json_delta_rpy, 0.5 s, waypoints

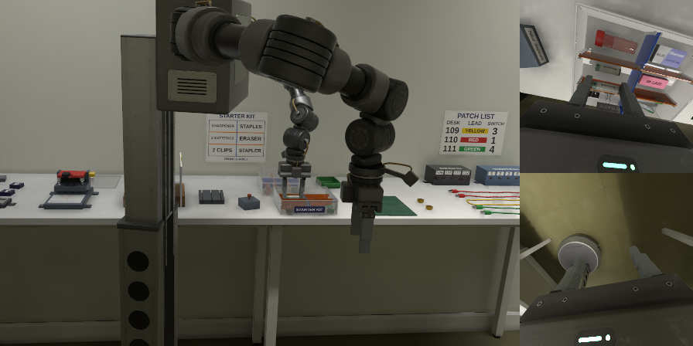R 441 -390 1033, 0 0 -100, 12 -99 0, 81. L 276 425 852, 0 0 -100, 97 24 -1, 50. Base. Camera 334 -1395 1431, -9 96 -27, 99 11 4

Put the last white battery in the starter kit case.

{"right": {"position": {"x": -0.1, "y": 0.0, "z": 0.1}}, "left": {"position": {"x": -0.1, "y": 0.3, "z": -32.9}, "rotation": {"roll": 0.0, "pitch": -0.1, "yaw": 0.0}, "grip": 0.40}}
